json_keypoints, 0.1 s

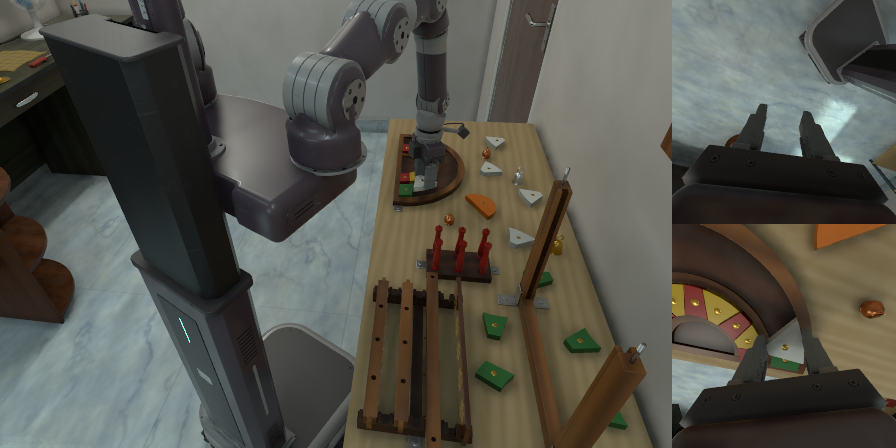R 478 -171 53, 0 0 -100, -59 -80 0, 48. L 151 384 151, 0 0 -100, -76 -65 0, 47. Base. Camera -438 -603 745, 59 48 -65, 60 -80 -4
{"right": {"points": [477.6, -170.8, 173.3, 497.8, -143.6, 53.2, 457.3, -198.5, 53.4]}, "left": {"points": [150.8, 384.0, 271.3, 125.3, 362.4, 151.4, 176.2, 405.4, 151.3]}, "base": [0.0, 0.0, 0.000]}

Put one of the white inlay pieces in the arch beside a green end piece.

{"right": {"points": [477.7, -170.6, 167.6, 496.4, -145.4, 47.5, 458.6, -196.5, 47.7]}, "left": {"points": [151.0, 384.0, 271.3, 125.4, 362.3, 151.4, 176.4, 405.4, 151.3]}, "base": [0.0, -0.1, 0.000]}
